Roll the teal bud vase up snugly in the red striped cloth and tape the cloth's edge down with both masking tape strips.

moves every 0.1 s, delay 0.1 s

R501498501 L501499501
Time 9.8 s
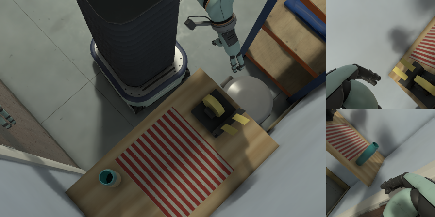C578 R389772305500600500560500420081t513490603i518589604m503590605e358761385 L545766344500600500440500580080t513510603i518411604m503411605e534780407

R508496502502501498500
R519492502505503495500
R531489502508506492500
R540490503512509489500
R544493505515511487500e495484481
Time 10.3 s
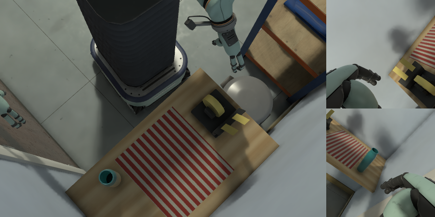C578 R402768306512599512553504415081t513490603i518589604m503590605e355754380 L545766344500600500440500580080t513510603i518411604m503411605e534780407

R545495506516513487500e498487480
R545498505516515487500e500491481
R543502504516518486500
R542506500514519485500
R541509495510519483500
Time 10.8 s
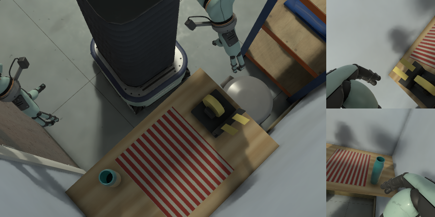C578 R427769308542585532529521406081t513490603i518589604m503590605e355750370 L545766344500600500440500580080t513510603i518411604m503411605e534780408

R540511490505518481500e516532494
R539512487500517480500e524545500
R541512487495514479500e532554507
R543510489491511479500e542559514 L500498502
R540507496488510478500
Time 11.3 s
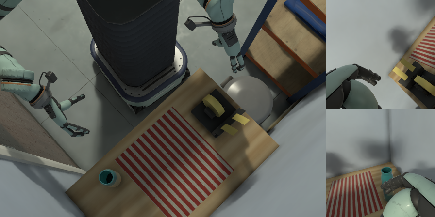C578 R450775301577561515508513401081t513490603i518589604m503590605e370774370 L545766344500600500440500580080t513510603i518411604m503411605e534780407

R535504504487510477500
R522502512490510479500
R504499518493509483500
R495498514496506489500
R496498507
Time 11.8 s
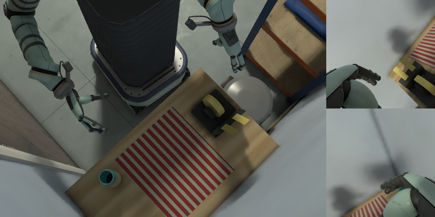C578 R460776306594533493494497400081t513490603i518589604m503590605e389790393 L545766344500600500440500580080t513510603i518411604m503411605e534780407

R499499502500501499500
hold
hold
R501498501 B504498498
B514492492
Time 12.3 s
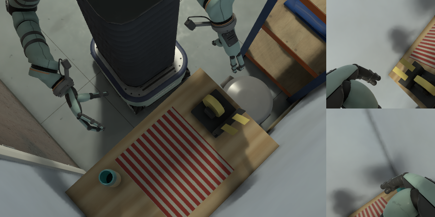C578 R459775305595532492492497400081t513490603i518589604m503590605e389790394 L545766343500600500440500580080t513510603i518411604m503411605e534780407

B527484484
B538478477
B545473473
B547471472
B546473473
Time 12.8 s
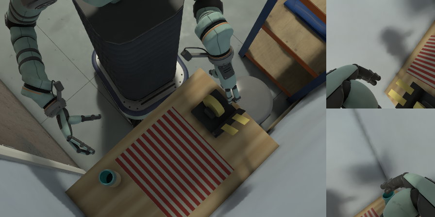C578 R451776282593532484484497401081t513490603i518589604m503590605e389790376 L540766312500600500447500585080t513510603i518411604m503411605e535780377

B539477476
B529483482
B517490490
hold
hold
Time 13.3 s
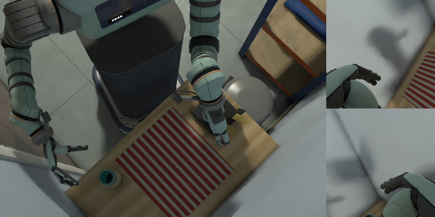C578 R444776267592532479478497402081t513490603i518589604m503590605e388790367 L535766292500600500452500588080t513510603i518411604m503411605e532780358

hold
hold
hold
hold
hold
